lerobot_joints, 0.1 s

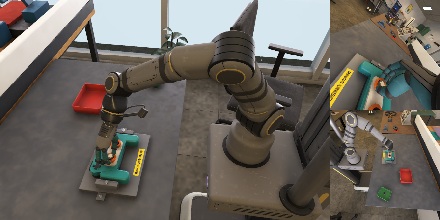R joints 137 -29 131 107 69 62 -111, 472 116 947, 0 0 -100, 33 94 0, 21, tips 13 23 104, 21 55 105, 5 57 105. Torso joints 547. Base. Camera 263 524 1560, 8 -71 -70, -99 -13 1
{"j1.pos": 137.3, "j2.pos": -28.9, "j3.pos": 131.3, "j4.pos": 107.4, "j5.pos": 68.7, "j6.pos": 62.2, "j7.pos": -110.9, "grip.pos": 26, "thumb_x.pos": 13.0, "thumb_y.pos": 22.9, "thumb_z.pos": 103.6, "index_x.pos": 20.5, "index_y.pos": 55.4, "index_z.pos": 104.9, "middle_x.pos": 5.2, "middle_y.pos": 57.3, "middle_z.pos": 105.3, "t1.pos": 546.6, "forward.pos": 0.0, "left.pos": 0.0, "turn_left.pos": 0.0}

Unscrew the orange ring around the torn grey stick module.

{"j1.pos": 137.5, "j2.pos": -29.0, "j3.pos": 131.4, "j4.pos": 107.4, "j5.pos": 69.0, "j6.pos": 62.3, "j7.pos": -111.1, "grip.pos": 29, "thumb_x.pos": 12.7, "thumb_y.pos": 22.1, "thumb_z.pos": 103.5, "index_x.pos": 20.1, "index_y.pos": 56.1, "index_z.pos": 104.8, "middle_x.pos": 5.2, "middle_y.pos": 58.9, "middle_z.pos": 105.3, "t1.pos": 546.5, "forward.pos": 0.0, "left.pos": 0.0, "turn_left.pos": 0.0}
